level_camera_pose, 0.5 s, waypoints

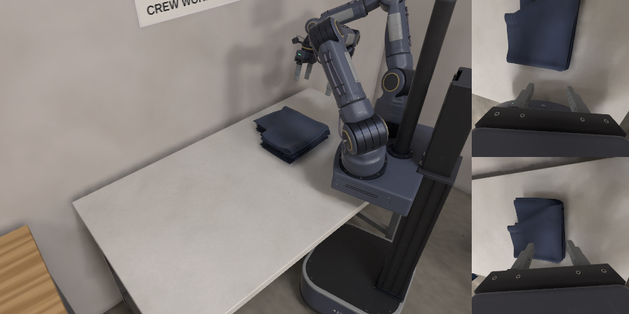R 269 733 1497, -19 97 -17, 71 26 65, 66. L 379 733 1347, -19 97 -17, 71 26 65, 66. Base. Camera 983, -3 62 78, 100 5 0
R567683624481597483571526565066 L595683587481597483571526565066 B500500500

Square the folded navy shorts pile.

R567683623 L595683586
